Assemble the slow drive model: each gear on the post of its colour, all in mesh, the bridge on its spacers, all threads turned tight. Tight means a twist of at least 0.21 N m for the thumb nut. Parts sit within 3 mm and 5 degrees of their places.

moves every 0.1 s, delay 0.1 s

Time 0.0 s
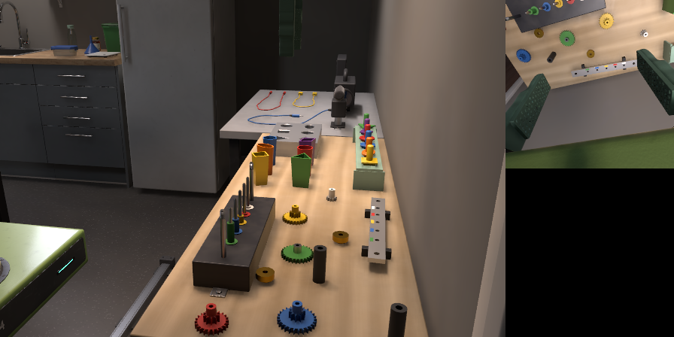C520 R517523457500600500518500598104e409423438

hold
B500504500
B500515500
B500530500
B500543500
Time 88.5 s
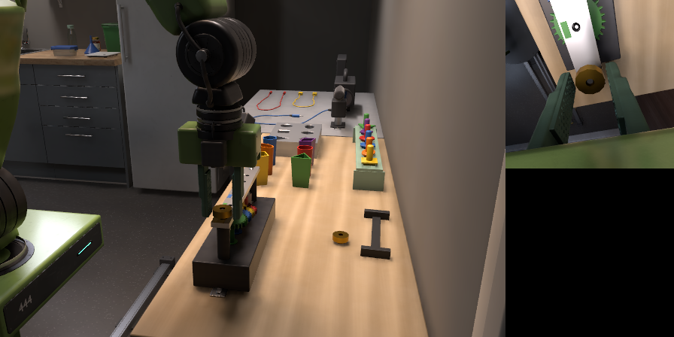C520 R490581414500600500600500490036e423426434

R500500500500460500500
R500500500500460500500
R500500500500461500500
R500500500500461500500
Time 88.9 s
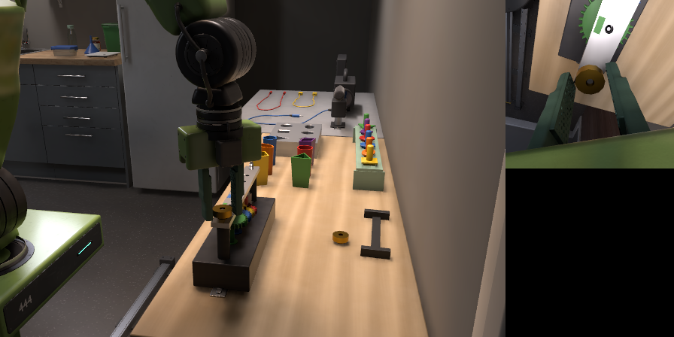C520 R490581414500600500587500549036e423426434

R500500500500461500500
R500500500500460500500
R500501500500460500500
R500501500500461500500
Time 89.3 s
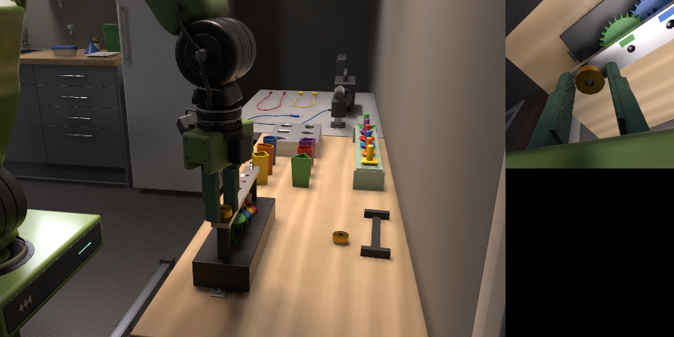C520 R490581414500600500545500590036e423426434

R500500500500461500500
R500499500500460500500
R500500500499460500500
R500500500499461500500
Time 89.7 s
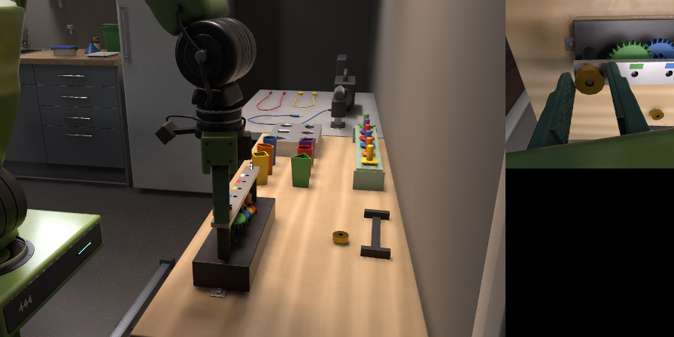C520 R490581414500600500486500599036e423426434

R500500500500461500500
R500500500500460500500
R500500500500460500500
R500500500500461500500
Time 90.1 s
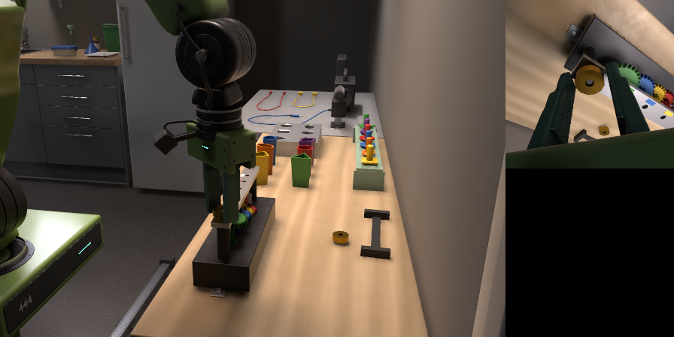C520 R490582414500600500432500573036e423426434

R501500500500461500500
R500500500500461500500
R500500500500461500500
R500500500500460500500
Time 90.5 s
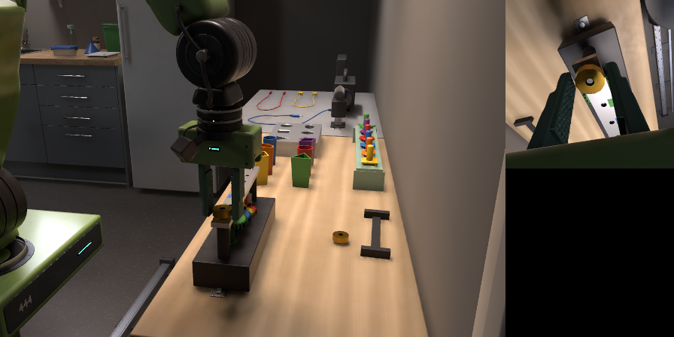C520 R490582414500600500402500522036e423426434

R500500500500460500500
R500500500500461500500
R500500500500461500500
R500500500500469500464
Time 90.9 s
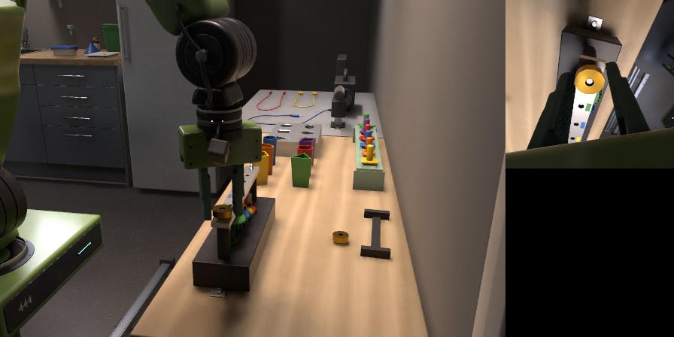C520 R490581414500600500407500463036e423426434

R500500500500485500500
hold
hold
hold
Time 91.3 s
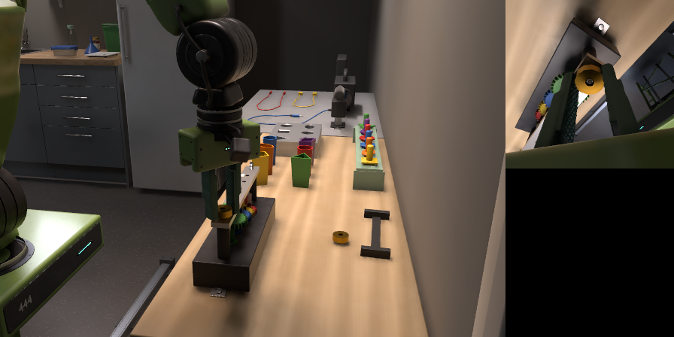C520 R490582414500600500421500438028e423426434

hold
R500500500500509500500
R500500500500525500500
R500500500500536500500
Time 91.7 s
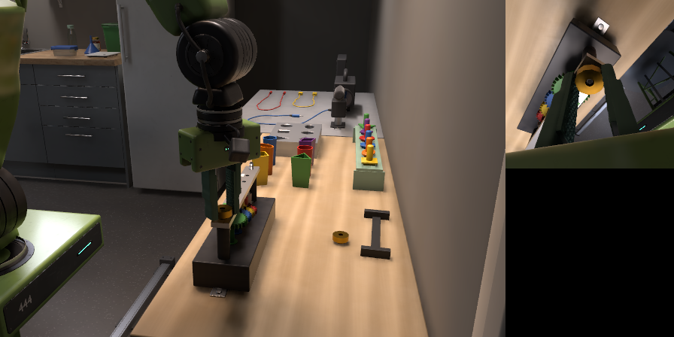C520 R490582414500600500418500443027e423426434

R500500500500540500500
R500500500500540500500
R500500500500539500500
R500500500500539500500
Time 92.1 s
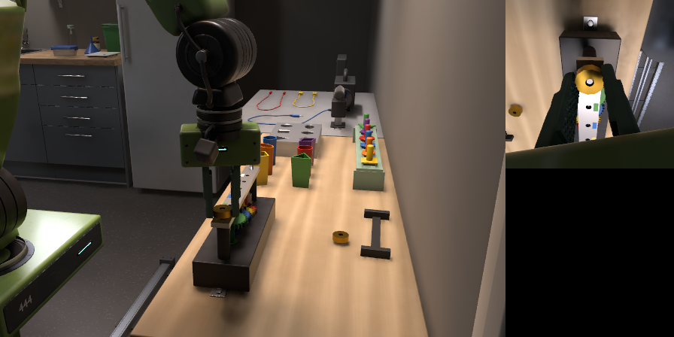C520 R490582414500600500400500497027e423426434

R500500500500540500500
R500500500500540500500
R500500500500540500500
R500500500500539500500
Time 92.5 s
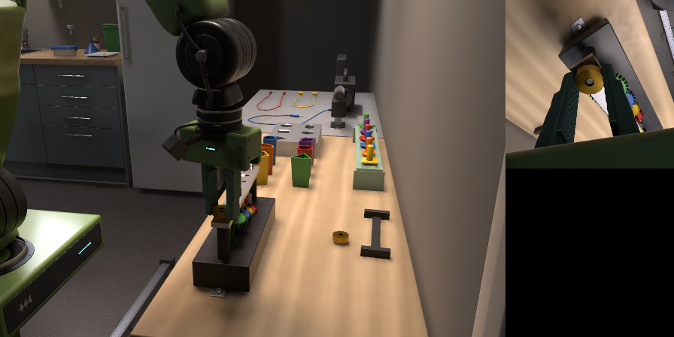C520 R490582414500600500416500554027e423426434

R500500500500539500500
R500500500500540500500
R500500500500540500500
R500500500500539500500
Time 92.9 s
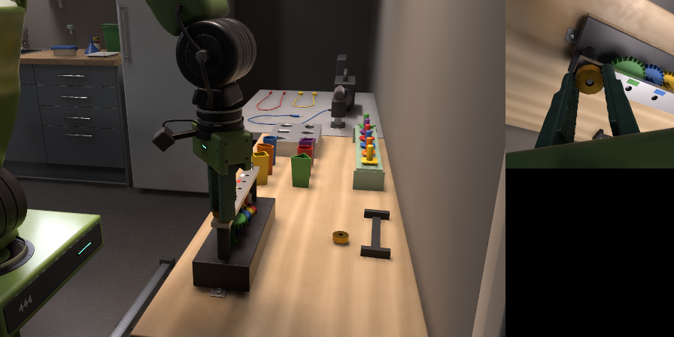C520 R490582414500600500461500592027e423426434

R500500500500539500500
R500500500500540500500
R500500500500540500500
R500500500500540500500
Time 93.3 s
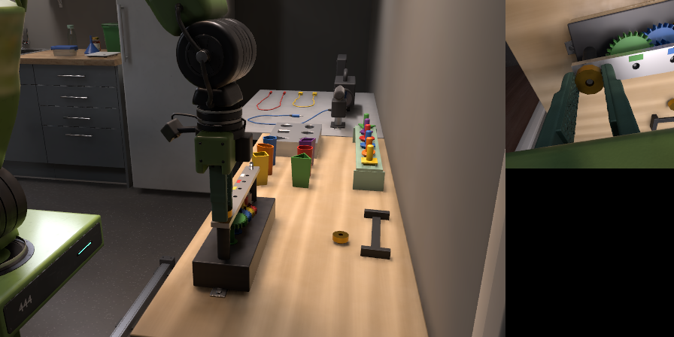C520 R490582414500600500520500598027e423426434

R500500500500540500500
R500500500500539500500
R500500500500539500500
R500500500500540500500
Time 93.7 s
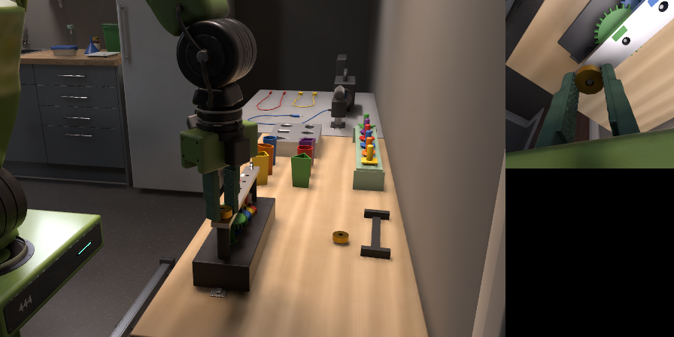C520 R490582414500600500572500569027e423426434

R500500500500540500500
R500500500500539499500
R500500500500539499500
R500500500500540500500
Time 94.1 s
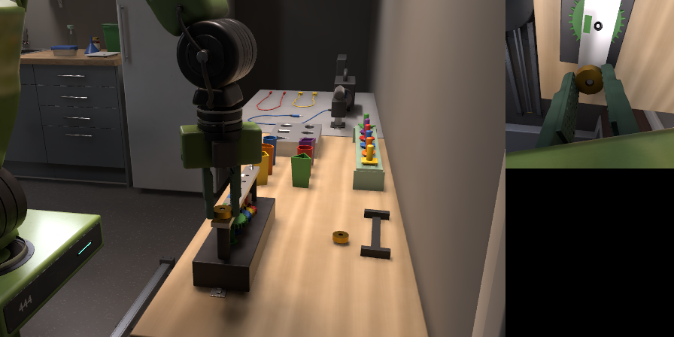C520 R490582414500600500599500516027e423426434

R500500500500540499500
R500500500500539499500
R500500500500539500500
R500500500500540499500
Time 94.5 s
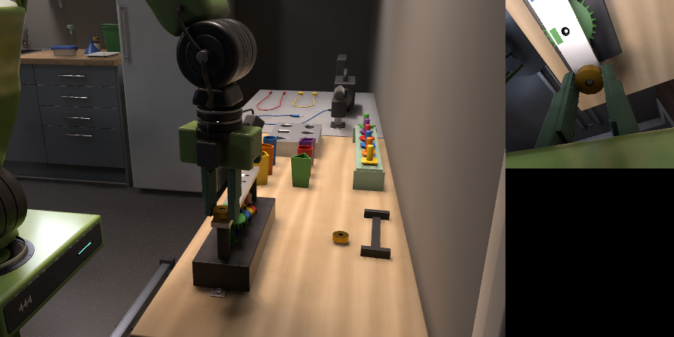C520 R490582414500600500590500457027e423426434

R500500500500540499500
R500500500500540500500
R500500500500540500500
R500500500500539500500
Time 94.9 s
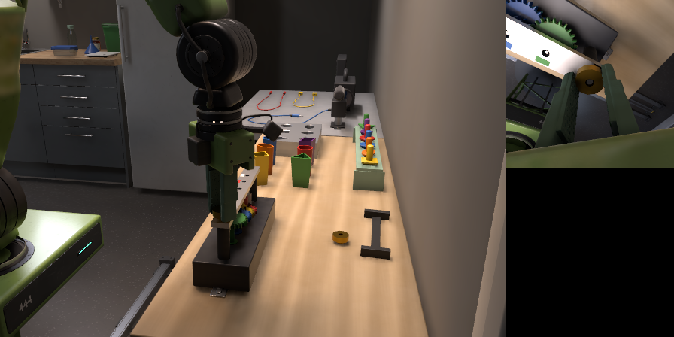C520 R490582414500600500549500413027e423426434

R500500500500539500500
R500500500500536500500
R500500500500521500500
R500500500500507500500
